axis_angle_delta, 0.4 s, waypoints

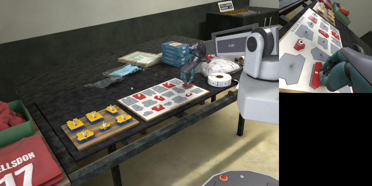R 471 -348 41, 1 -2 -100, 74 67 -1, 7, tips 16 37 122, 24 60 122, 6 58 123, -8 29 66, -17 31 59. Base. Camera 84 985 662, 43 -79 -44, -89 -45 -8

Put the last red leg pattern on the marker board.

position: 0.0 0.0 -1.3; gripper: 0.8; thumb: 0.0 -0.1 0.0; index: 0.0 0.1 0.0; middle: 0.0 0.1 0.0; ring: -0.1 0.0 -0.1
base: 0.0 0.0 0.0
